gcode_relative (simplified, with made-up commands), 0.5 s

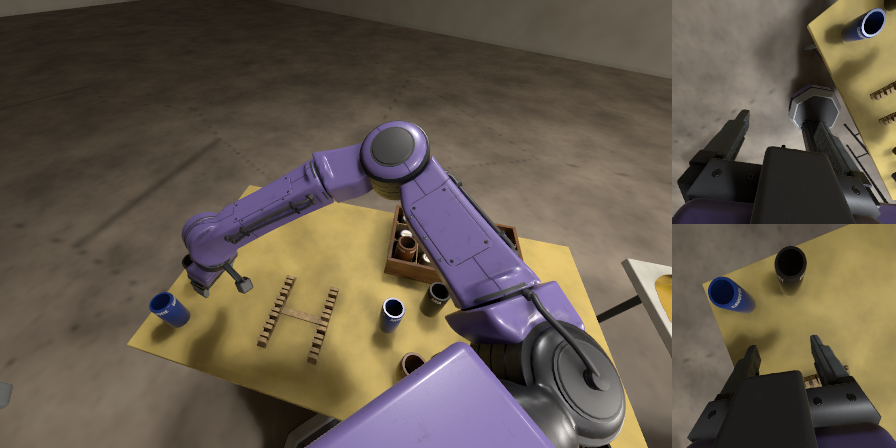R 529 66 155, 30 22 -93, 60 -80 0, 72. L 379 377 302, 0 0 -100, 0 -100 0, 94. Base. Head -29 49. Camera 119 -38 702, 58 -32 -75, -48 -87 0

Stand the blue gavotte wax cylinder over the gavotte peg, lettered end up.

T1 G91 G1 X24.5 Y99.9 Z-14.1 A1.1 B-0.6 C5.8 S72.4
